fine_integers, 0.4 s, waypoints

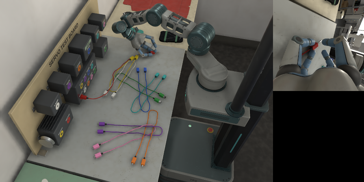R 424 -261 850, -76 -16 -63, -58 61 54, 38, tips 0 -28 157, 28 0 157, 0 29 157, -28 0 156. Base. Camera 223 992 1932, 15 -63 -76, -97 -24 1
42376,-26111,84999,10723,-19989,-3023,3802,0,-2840,15685,2841,0,15675,0,2862,15674,-2798,0,15642,0,0,0

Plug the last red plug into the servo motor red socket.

42586,-25956,84702,10807,-19937,-2972,0,0,-33,14139,-1073,0,13388,0,-1045,13391,1167,0,13255,-3,0,-1
